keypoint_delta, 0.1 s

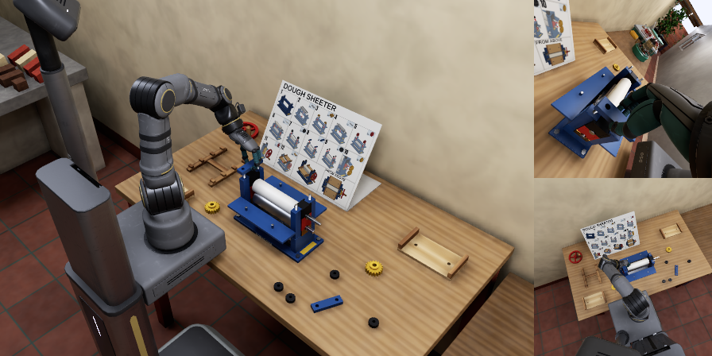R -80 1003 1286, 0 100 0, 71 0 -70, 19, tips 13 23 104, 18 54 105, 3 55 105. Base. Camera 2015, -2 64 77, 100 3 0

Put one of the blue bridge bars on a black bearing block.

R500501500511500491490500511t501516495i499489497m500494498 B500500500
